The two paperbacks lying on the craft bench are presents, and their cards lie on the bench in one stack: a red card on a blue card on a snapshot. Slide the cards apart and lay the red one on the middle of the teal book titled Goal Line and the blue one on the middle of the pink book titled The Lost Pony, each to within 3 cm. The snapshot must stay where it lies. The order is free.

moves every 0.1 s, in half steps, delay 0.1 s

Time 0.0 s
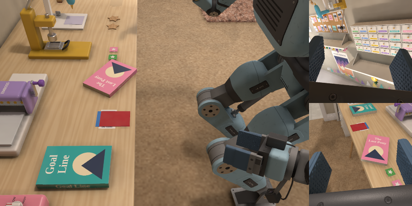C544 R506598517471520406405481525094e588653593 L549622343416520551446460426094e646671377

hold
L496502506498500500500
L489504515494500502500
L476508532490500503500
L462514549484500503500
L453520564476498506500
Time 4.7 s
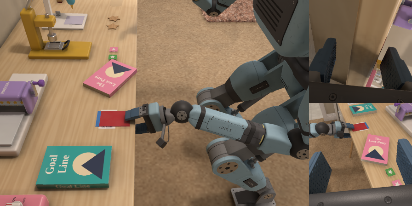C544 R506598517471520406405481525094e588653593 L486677406405531498469405499064e627674386

Le496500500
L500500500
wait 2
L500504500
L500506500
L500506500
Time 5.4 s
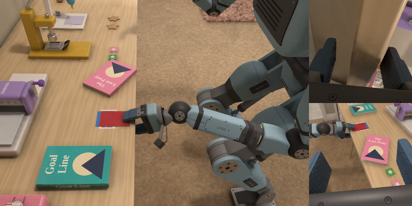C544 R506598517471520406405481525094e588653593 L485678406405531498469405499064e626674386

L500508500
L500508500
L500508500
L500510500
L500500500
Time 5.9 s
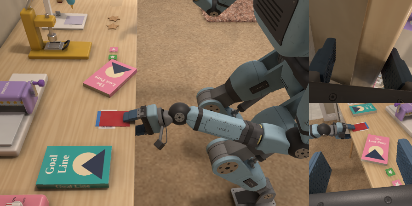C544 R506597517471520406405481525094e588653593 L485678406405530498470405499065e627674387

hold
hold
L500502500500500500500
hold
hold
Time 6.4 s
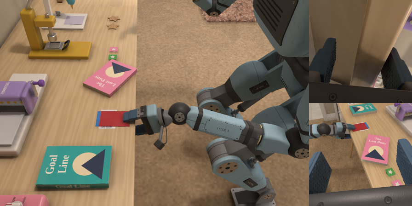C544 R506598517471520406405481525094e588653593 L485678406405530498470405499064e627674387

L508502501
L518502501
L528502502
L536504501
L532504501
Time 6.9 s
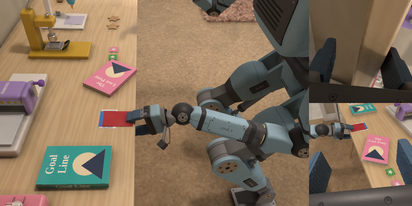C544 R506598517471520406405481525094e588653593 L490678406405530498470405499064e633674387

L522502500
L510498499
L502492500
L500486500
L500482500500498500500e495500492
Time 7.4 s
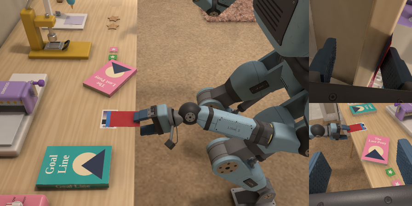C544 R506598517471520406405481525094e588653593 L494677407405531498469405499064e635674387

L498474500e491500493
L496468500
L498472500500500498500
L498482500
L498492500
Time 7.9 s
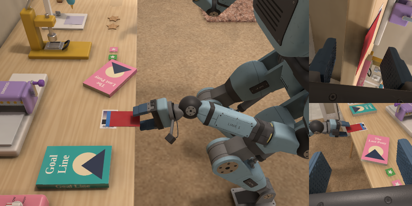C544 R506597517471520406405481525094e588653593 L493670407405531497469405499064e633674385

hold
hold
L500500500500500500460
hold
hold
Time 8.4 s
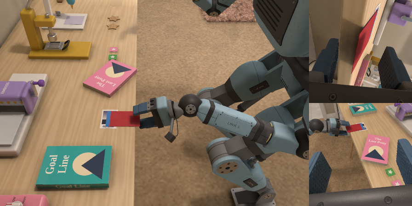C544 R506598517471520406405481525094e588653593 L493670407405532497468405499036e633674385

hold
hold
L500494498
L500488498
L498484500
L496480500
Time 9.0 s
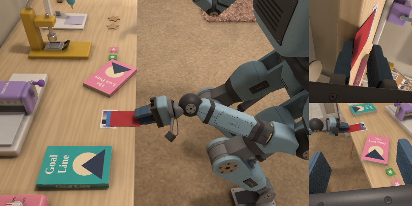C544 R506598517471520406405481525094e588653593 L493668406405532497468405499024e632674385

L494478500
L494480500
L496488500500500502500
hold
hold
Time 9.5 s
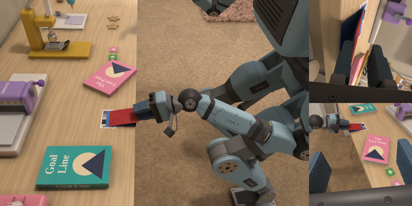C544 R506598517471520406405481525094e588653593 L492663406405531497469405499024e630674385

L500500500500500500476
hold
hold
hold
hold
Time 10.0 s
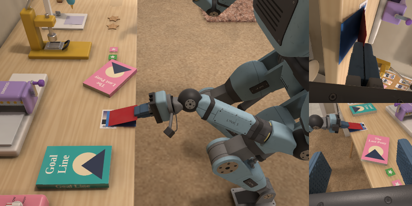C544 R506598517471520406405481525094e588653593 L492663406405531497469405499000e630674385

hold
L500488498e495498486
L498474496500500498500
L491454489500498494500
L480440475501496488500
L464454451501494486500
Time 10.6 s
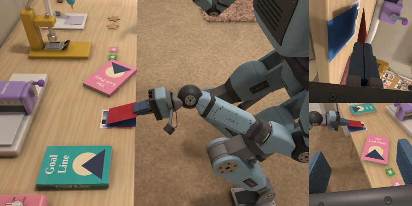C544 R506597517471520406405481525094e588653593 L490656405406534496466406499000e623673381

L450478430501490488500e433490459
L444490420501490488500
L443492418501490488500
L445492418501490488500
L445494418501492490500e441478463
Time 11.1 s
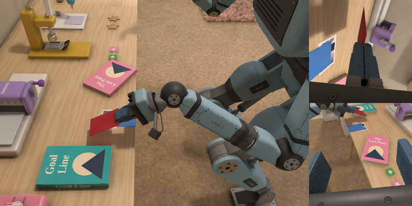C544 R506598517471520406405481525094e588653593 L476650385412545489455411494000e605669371

L446496420501492490500e443474460
L450496426501490488500e445474470
L457498437501492490500e452478478
L466502449501496492500e462482481
L475504462501496492500e471484486
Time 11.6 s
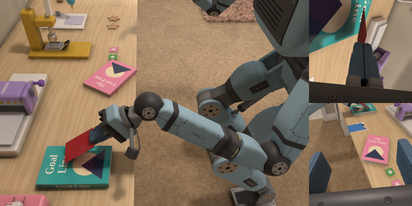C544 R506598517471520406405481525094e588653593 L462649365418554483447416489000e591663363

L482502475502498494500
L491500489
L498500496
hold
L500500500
hold
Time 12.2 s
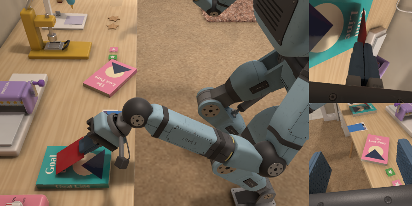C544 R506598517471520406405481525094e588653593 L458650360420557483444418488000e588661361

L500504500
L500508500
L500510500
L500510500500498500520
hold
hold
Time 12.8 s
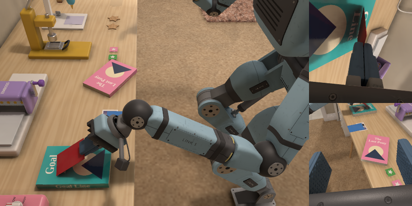C544 R506598517471520406405481525094e588653593 L458652360420557482444418488005e589662362

hold
L500502500
L504510502
L508520501
L510532503
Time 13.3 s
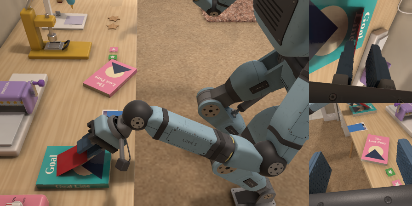C544 R506598517471520406405481525094e588653593 L459654360420557482444418488020e590663362

L512538503
L520530504
L529516508e530508496
L527500508
L520492504
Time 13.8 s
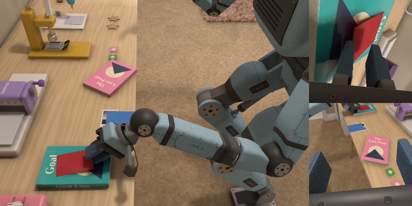C544 R506598517471520406405481525094e588653593 L465660361420557482444418488020e597665363

L510494501
hold
hold
L506488502500500500504
L517478509500502500500
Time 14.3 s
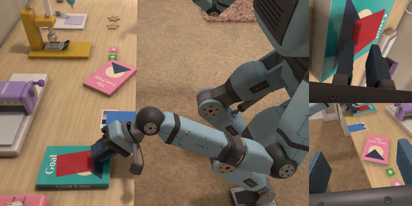C544 R506598516471520406405481525094e588653593 L467659362420557482444418488020e598665363

L533480532500504504500
L549488558499508508500
L556496578499510510500e560520521
L559504586499512512540e566520525
L559508588499512514500e571518533
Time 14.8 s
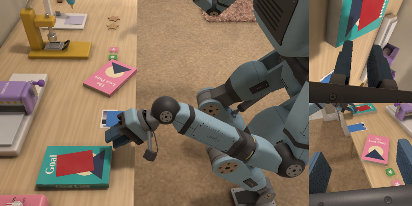C544 R506598517471520406405481525094e588653593 L479656376416552487449415492034e612670367

L559510590499512514500
L559512590497514514500
L555520586497514514500
L542546571499508514500e568506543
L524572552499504514500
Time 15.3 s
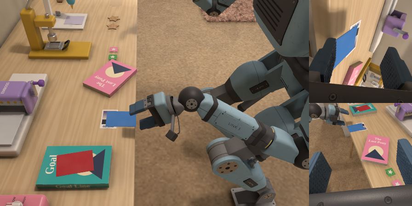C544 R506597517471520406405481525094e588653593 L495660400408540497460408499064e632673379

L501578532499504514500
L483568519501502510500
L475544508
L474520500500500502500
L484506499
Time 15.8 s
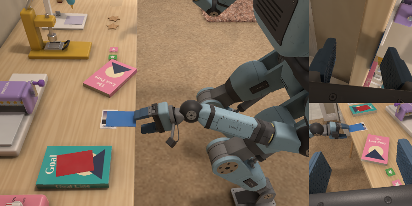C544 R506598517471520406405481525094e588653593 L493677406405531498469405499064e634674388

hold
L500500500
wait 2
L500504500
L500506500
L500506500
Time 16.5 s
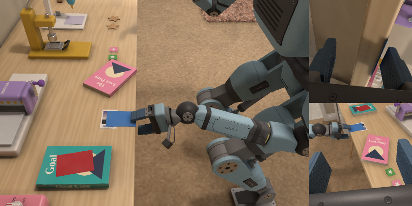C544 R506598517471520406405481525094e588653593 L492678406405531498469405499064e633674389

L500506500
L500506500
L500508500
L500510500
L500500500
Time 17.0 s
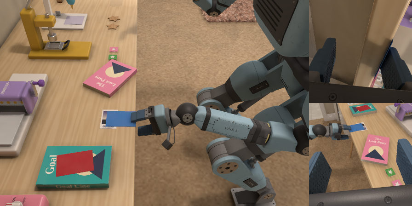C544 R506597517471520406405481525094e588653593 L491679406405530498470405499065e634674389

hold
hold
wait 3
L502502500
L504504500
L508504499
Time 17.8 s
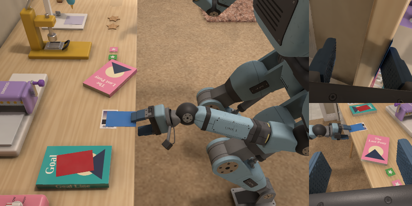C544 R506597517471520406405481525094e588653593 L492678406405531498469405499065e634674389

L510504499
L510504499
L508502499
L504498500
L500492500
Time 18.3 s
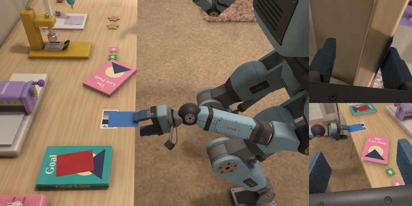C544 R506598517471520406405481525094e588653593 L494678406405531498469405499064e636674389

L498486500
L496484500
L494476500
L492468501
L492472501
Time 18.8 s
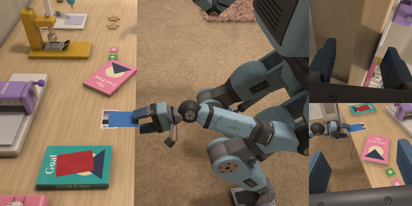C544 R506598517471520406405481525094e588653593 L493673406405531498469405500064e634674388

L494482498
L496492498
hold
hold
hold
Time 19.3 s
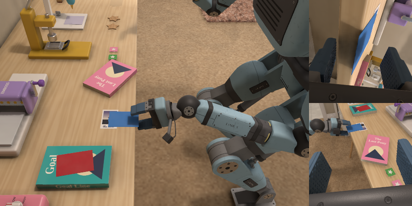C544 R506598517471520406405481525094e588653593 L491670406405531498469405499064e632674388

L500500500500498500460
hold
hold
hold
hold
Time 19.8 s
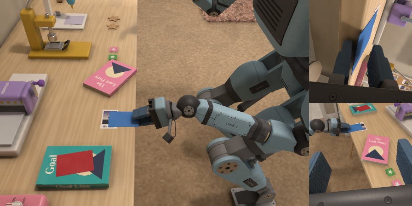C544 R506598517471520406405481525094e588653593 L491670406405531497469405499024e632674389

hold
L500498500
L500492500e497500490
L500484500
L498480500
L496478500
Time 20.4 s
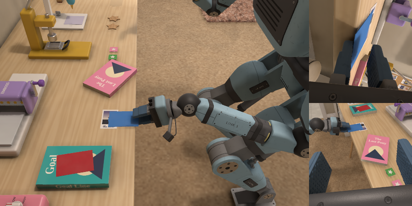C544 R506598517471520406405481525094e588653593 L491667406405531497469405499024e631674387

L494478500
L496484500
hold
hold
L500500500500500500476
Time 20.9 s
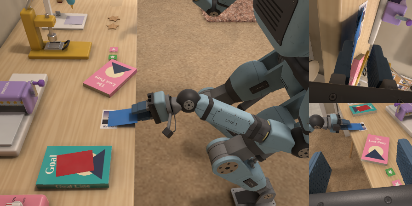C544 R506598517471520406405481525094e588653593 L491664406405531497469405499024e630674387

hold
hold
hold
hold
hold
L500488500
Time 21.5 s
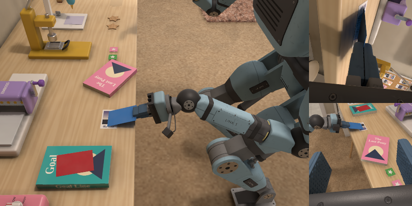C544 R506598517471520406405481525094e588653593 L491664406405531497469405499000e630674387

L498472502500500498500
L493450511499504492500e464498475
L488440525501510488500
L480454552499516488500
L472478576499520488500e432496499
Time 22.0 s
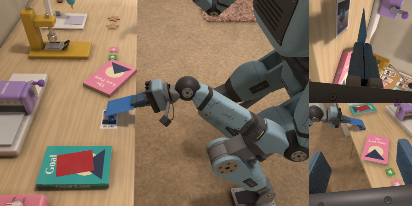C544 R506597516471520406405481525094e588653593 L488652413408538504462407502000e619673383

L469490587499520488500e430494507
L469494587497520488500
L469494587497520488500
L469494587499520488500
L469496585499520488500e434486523
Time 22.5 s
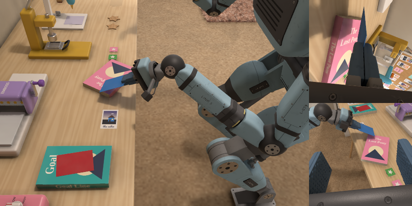C544 R506598517471520406405481525094e588653593 L479650440416549522452413513000e600671389

L470498581499518490500e435484521
L473500568499514490500
L478504556497512490500
L485508541497508492500
L490506527500504494500
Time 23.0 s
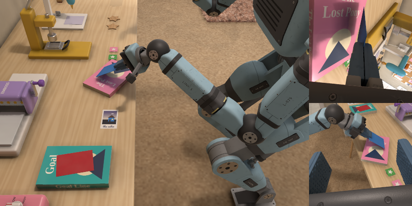C544 R506598517471520406405481525094e588653593 L473651455423557529447417520000e587668396

L495504512
L498502504500502500500
hold
hold
L500506500
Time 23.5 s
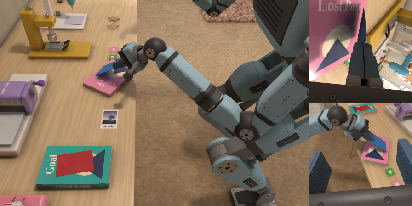C544 R506598517471520406405481525094e588653594 L472651457424557530447418521000e586667397

L500514500500500500520
hold
hold
hold
hold
hold
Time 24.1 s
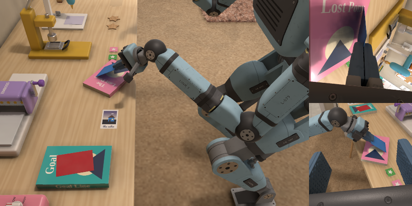C544 R506598517471520406405481525094e588653593 L472653457424557530447418521000e586668397

hold
hold
L500502500
L504510498
L508520497
L510532495
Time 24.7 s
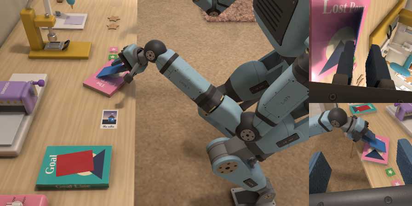C544 R506598517471520406405481525094e588653593 L473655456424557530446418521020e588668396

L514538495e523506486
L519530492
L525516490
L525500490
L519492492
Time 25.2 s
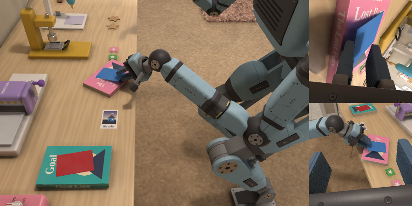C544 R506598517471520406405481525094e588653593 L478661454424557530447418521020e595670393

L510494495
hold
hold
hold
L506490498
L512478495
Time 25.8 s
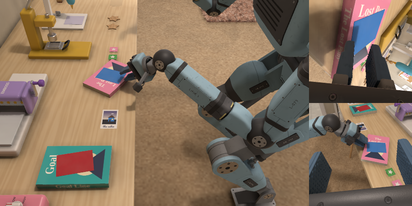C544 R506598517471520406405481525094e588653593 L480660453424557530446418521020e596670393

L525462492
L539448487e509502487
L555444480e518504478
L566446475500500500530
L568452475
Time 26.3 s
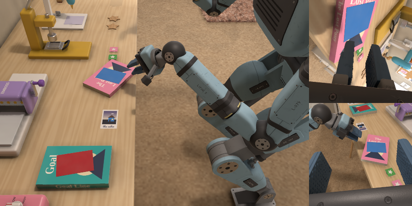C544 R506598517471520406405481525094e588653593 L493646448424557530447418521020e601671389

L560460477
L541472485
L525484490
L512492495
hold
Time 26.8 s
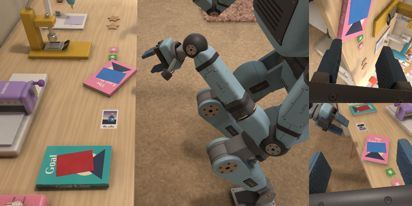C544 R506598517471520406405481525094e588653593 L503639444424557530447418521050e606672387

hold
hold
hold
hold
hold
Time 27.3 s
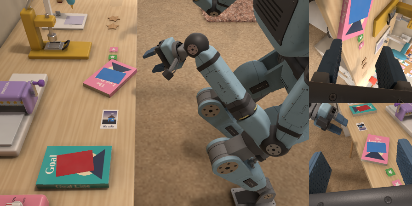C544 R506598517471520406405481525094e588653593 L503639444424557530447418521050e606672387

hold
hold
hold
hold
hold
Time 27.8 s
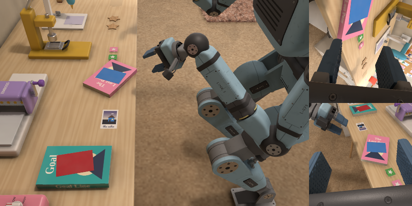C544 R506598517471520406405481525094e588653593 L503639444424557530447418521050e606672387

done
